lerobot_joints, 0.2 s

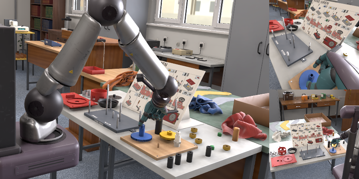R joints 49 31 33 110 41 45 -72, 474 2 75, -23 39 -89, 86 51 0, 27, tips 15 18 124, 15 76 125, 6 44 74, -10 40 66, -21 39 60. Torso joints 590. Base. Camera -333 -917 489, 61 75 -23, 78 -62 8
{"j1.pos": 48.8, "j2.pos": 30.6, "j3.pos": 33.3, "j4.pos": 109.6, "j5.pos": 41.2, "j6.pos": 45.2, "j7.pos": -71.6, "grip.pos": 28, "thumb_x.pos": 14.8, "thumb_y.pos": 18.0, "thumb_z.pos": 124.1, "index_x.pos": 14.9, "index_y.pos": 75.8, "index_z.pos": 125.1, "middle_x.pos": 6.2, "middle_y.pos": 43.7, "middle_z.pos": 74.2, "ring_x.pos": -10.0, "ring_y.pos": 40.0, "ring_z.pos": 66.2, "little_x.pos": -20.8, "little_y.pos": 39.3, "little_z.pos": 59.8, "t1.pos": 590.0, "forward.pos": 0.0, "left.pos": 0.0, "turn_left.pos": 0.0}

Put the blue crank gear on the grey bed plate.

{"j1.pos": 48.7, "j2.pos": 33.1, "j3.pos": 33.2, "j4.pos": 110.1, "j5.pos": 41.4, "j6.pos": 42.9, "j7.pos": -73.6, "grip.pos": 21, "thumb_x.pos": 14.8, "thumb_y.pos": 22.2, "thumb_z.pos": 124.1, "index_x.pos": 14.9, "index_y.pos": 70.8, "index_z.pos": 125.1, "middle_x.pos": 6.2, "middle_y.pos": 43.7, "middle_z.pos": 73.6, "ring_x.pos": -10.1, "ring_y.pos": 40.1, "ring_z.pos": 65.4, "little_x.pos": -20.4, "little_y.pos": 39.3, "little_z.pos": 59.9, "t1.pos": 590.0, "forward.pos": -0.1, "left.pos": 0.1, "turn_left.pos": 0.0}
